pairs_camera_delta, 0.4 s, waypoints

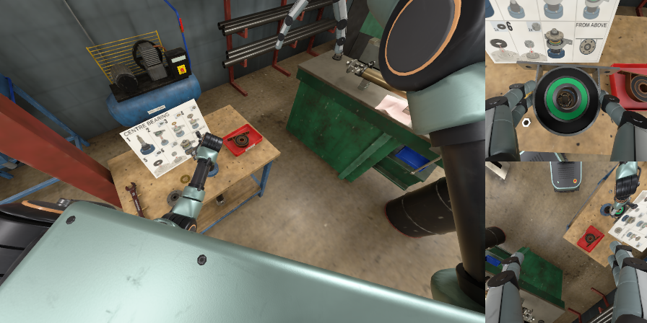R 167 -298 409, 0 54 84, -97 -20 13, 126, tips 0 -75 146, 12 74 147, -12 74 147. L -198 -54 831, -34 6 94, 80 -50 33, 92, tips 0 56 146, 12 -52 147, -12 -53 147. Base. Camera 856, 0 -54 -84

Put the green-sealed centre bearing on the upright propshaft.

R: position x=+0 y=+0 z=-1 | L: position x=-2 y=+6 z=+5 rotation rx=-0.2 ry=+0.1 rz=-0.3 grip=-15 thumb thumb_x=+0 thumb_y=-35 thumb_z=-3 index index_x=+0 index_y=+31 index_z=-4 middle middle_x=+0 middle_y=+27 middle_z=-2 | base forward=+0 left=+0 turn_left=+0.0
